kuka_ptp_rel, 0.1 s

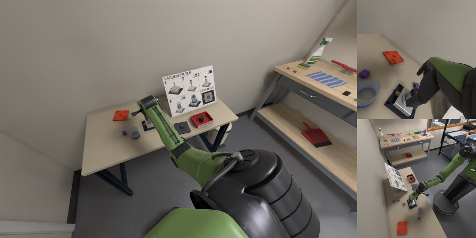R joints 33 6 83 -70 6, 681 -213 986, 16 -2 -99, 98 -13 16, 51, tips 15 2 125, 15 91 126, 6 44 74, -10 40 66. Torso joints 791. Head -38 48. Camera 112 -49 1544, 53 -41 -74, -62 -79 0

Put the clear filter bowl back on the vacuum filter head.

PTP_REL {A1 -1.46, A2 -0.78, A3 1.45, A4 1.69, A5 -0.98}
GRIP(50.5)
